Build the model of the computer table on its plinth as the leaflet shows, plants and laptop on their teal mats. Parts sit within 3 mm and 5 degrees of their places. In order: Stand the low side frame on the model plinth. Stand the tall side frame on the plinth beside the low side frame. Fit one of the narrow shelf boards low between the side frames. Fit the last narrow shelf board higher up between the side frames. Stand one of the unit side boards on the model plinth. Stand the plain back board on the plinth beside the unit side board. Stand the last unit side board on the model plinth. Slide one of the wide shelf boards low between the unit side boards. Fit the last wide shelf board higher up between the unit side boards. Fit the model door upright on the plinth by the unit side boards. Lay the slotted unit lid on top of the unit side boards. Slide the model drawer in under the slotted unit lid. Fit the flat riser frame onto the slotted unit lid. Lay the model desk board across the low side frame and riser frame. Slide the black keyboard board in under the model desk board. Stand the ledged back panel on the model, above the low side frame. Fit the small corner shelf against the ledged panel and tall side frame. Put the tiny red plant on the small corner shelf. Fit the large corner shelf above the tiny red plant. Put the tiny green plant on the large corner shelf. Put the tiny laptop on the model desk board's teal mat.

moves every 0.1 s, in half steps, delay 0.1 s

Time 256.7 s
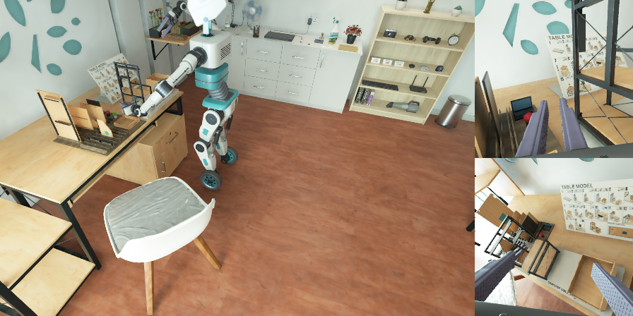C539 R364644807441566454496555584128e455639876 L305735694425513565565495576019e404672630

L449514414501466513500
L451512414503466513500
L457510422501468513500
L467508441500474508500
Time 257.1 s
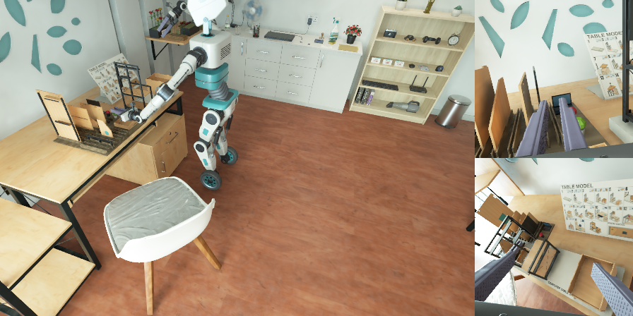C539 R364644807441566454496555584128e455639876 L294737676411505545545499589019e404679633

L479506460501482506500
L489502479
hold
hold
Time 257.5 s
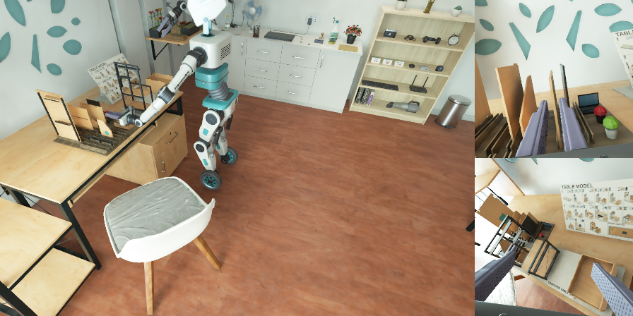C539 R364644807441566454496555584128e455639876 L289739666405500532532501595019e404684636

hold
L488502505
L475502510502498499500
L461502515
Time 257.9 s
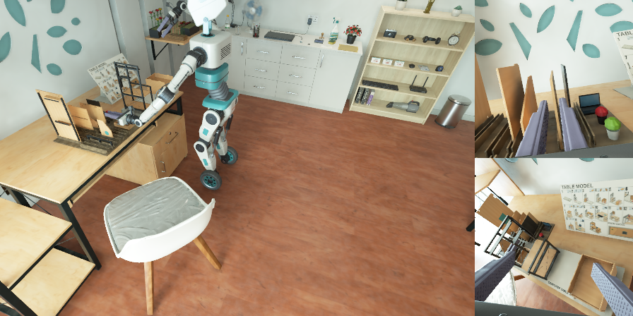C539 R364644807441566454496555584128e455639876 L289739666405500532532501595019e404685636

L455500518
L457500516
L467500511
L480500507
